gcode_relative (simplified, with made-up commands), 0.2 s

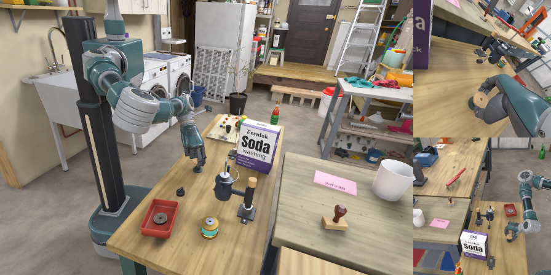R 425 -192 46, 7 -1 -100, 50 -86 4, 35, tips 16 27 124, 24 77 126, 6 78 125, -9 41 62, -21 40 56. Camera 539 -923 558, -10 87 -49, 99 14 5

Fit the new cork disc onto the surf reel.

G91 G1 X4.4 Y-6.5 Z35.7 A0.0 B0.0 C0.0 S20.8
M100 (ring) -1.0 -0.1 -1.5
M100 (little) -0.9 0.2 -1.3
